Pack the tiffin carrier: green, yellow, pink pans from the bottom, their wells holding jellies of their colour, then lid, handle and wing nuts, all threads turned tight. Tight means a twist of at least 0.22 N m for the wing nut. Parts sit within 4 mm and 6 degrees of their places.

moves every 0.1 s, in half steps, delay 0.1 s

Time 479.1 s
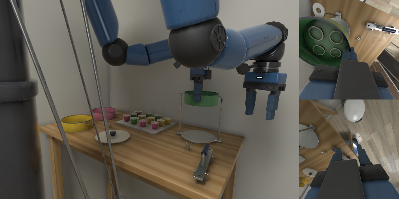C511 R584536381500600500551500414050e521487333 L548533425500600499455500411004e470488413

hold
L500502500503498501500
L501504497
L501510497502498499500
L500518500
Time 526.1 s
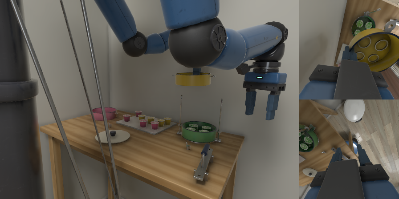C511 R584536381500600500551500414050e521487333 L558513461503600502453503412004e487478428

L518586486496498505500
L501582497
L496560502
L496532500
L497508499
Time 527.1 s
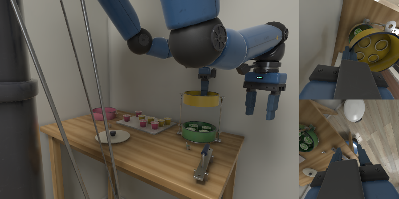C511 R584536381500600500551500414050e521487333 L565533457500600500454500411004e490476427

L500510500
L502516499
L499530498
L499544498
L498558501
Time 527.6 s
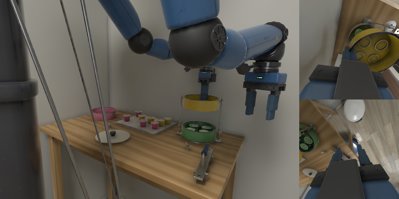C511 R584536381500600500551500414050e521487333 L565539457499600500455500411004e491476428

L498566501
L500570500
L500564500
L499544498
L499522498
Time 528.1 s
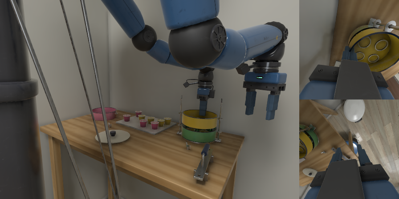C511 R584536381500600500551500414050e521487333 L564558457499600500455500411005e494473429

hold
hold
hold
L500500500500500500540
L500500500500500500540
L498500501500500500540
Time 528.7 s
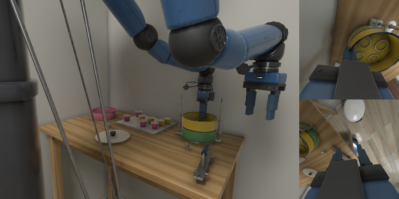C511 R584536381500600500551500414050e521487333 L565559457500600500454500411005e495472429

L500500500500500500540
L499500498
hold
hold
hold
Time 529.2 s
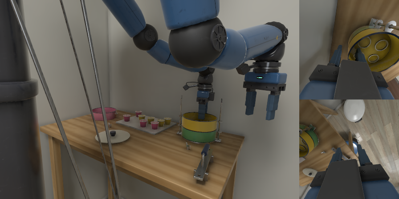C511 R584536381500600500551500414050e521487333 L565560457500600500454500411045e495472429

L500494500
L500472500
L495450503500498500500
L475446513500486500500
L454454524500474500500
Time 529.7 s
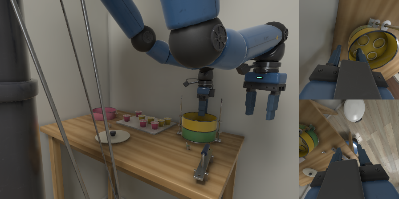C511 R584536381500600500551500414050e521487333 L564554457500600500455500411050e493474428

L433472537500466500500
L419488544498462501500
L414500547498462501500
L416508546500462500500
L417516545501462502500
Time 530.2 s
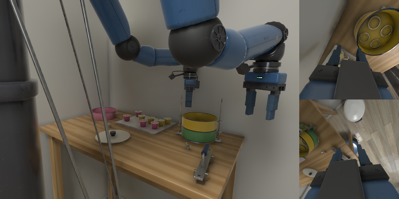C511 R584536381500600500551500414050e521487333 L546547467500600500484500401050e477483428

L421526543501462502500
L432546537500462500500
L445562528500466500500
L468562516501474502500
L488550508503482501500
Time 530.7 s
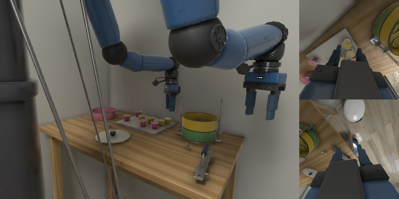C511 R584536381500600500551500414050e521487333 L527557478500600499520499402050e466487428

L499526503502492499500
L500508500
hold
L499498498
L499502498
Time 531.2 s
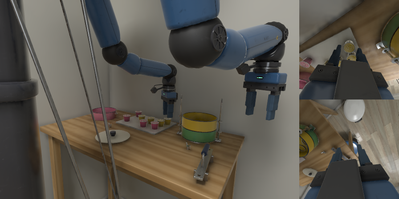C511 R584536381500600500551500414050e521487333 L525565479500600500528500404050e466487429

L500518500
L503534501
L500532500
L499522498
L500510500
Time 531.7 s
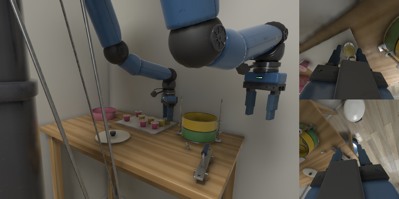C511 R584536381500600500551500414050e521487333 L525570479500600500527500404050e467486430

hold
hold
hold
L500500500500500500497
hold
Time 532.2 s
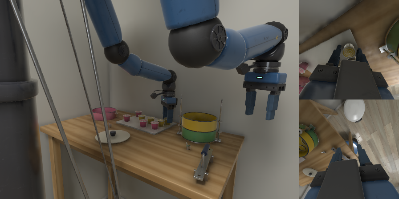C511 R584536381500600500551500414050e521487333 L525571479500600500527500404050e468486430

hold
L499498498500500500497
hold
L500500500500500500497
L500500500
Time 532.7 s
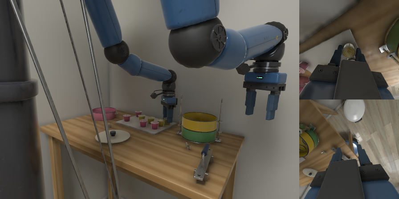C511 R584536381500600500551500414050e521487333 L525571479500600500527500404041e468486430

L500500500500500500497
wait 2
L500496500
L500476500
L502450499
L512426496
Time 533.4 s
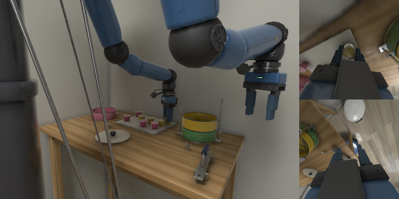C511 R584536381500600500551500414050e521487333 L525569479500600500527500404040e467486429

L524412494
L548416489
L568430479
L574452455
L567470434498504501500
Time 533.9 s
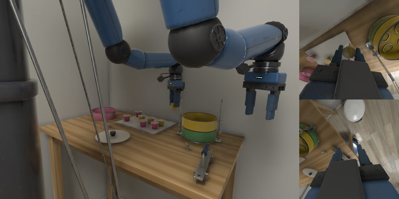C511 R584536381500600500551500414050e521487333 L535548476500600500527500404040e471485429

L552484431500524500500
L535494437500548500500
L524498442500562500500
L522498446499566498500
L521500449497568499500
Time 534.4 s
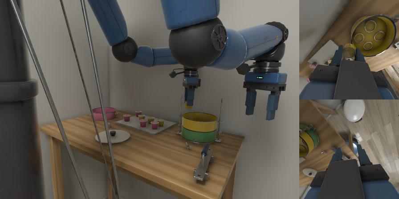C511 R584536380500600500551500414050e521487333 L548544459500600501497501400040e476484424

L523502448498568501500
L522502446500568500500
L522502446500568500500
L522504446500566500500
L522506446499566498500
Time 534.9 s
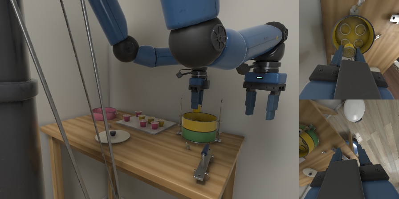C511 R584536381500600500551500414050e521487333 L554545444499600500437500423040e478484420

L521514449499566498500
L519524454500560500500
L511534469500540500500
L504540487500518500500
L500526496
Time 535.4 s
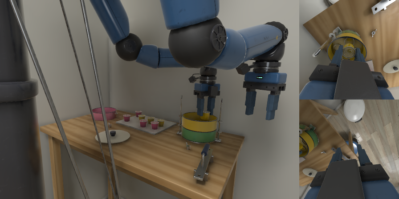C511 R584536381500600500551500414050e521487333 L559550432500600500406500467040e481483416

L500506500
hold
hold
hold
L500514500
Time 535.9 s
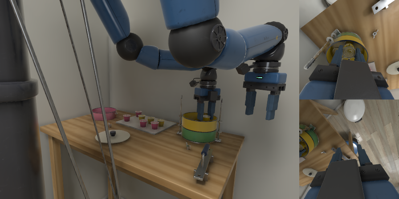C511 R584536381500600500551500414050e521487333 L559554431500600500405500469040e482483416

L498528501
L498528501
L500520500
hold
L500502500
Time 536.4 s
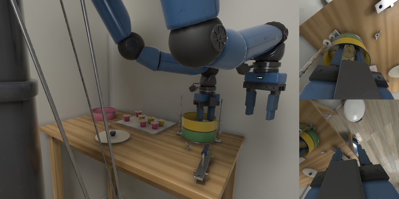C511 R584536381500600500551500414050e521487333 L559560431500600500405500469040e483482416

hold
hold
L500500500500500500510
hold
hold
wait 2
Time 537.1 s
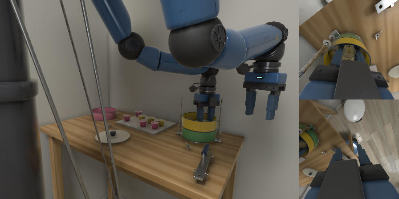C511 R584536381500600500551500414050e521487333 L559560431500600500405500469045e483482416

hold
L500486500
L500462500500502500500
L483444502500508500500
L457438504500518500500
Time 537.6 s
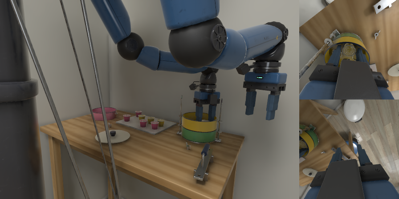C511 R584536381500600500551500414050e521487333 L560556431500600500405500470050e482482416

L429452507500526500500
L410472508498530501500
L399488514498530501500
L399498523500530500500
L407504537501530502500
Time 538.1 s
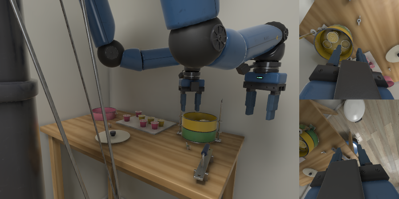C511 R584536381500600500551500414050e521487333 L541545434501600500400501492050e463490414

L419506553501530502500
L436506571501530502500
L454508585501530502500
L466514592500528500500
L477524595500528500500
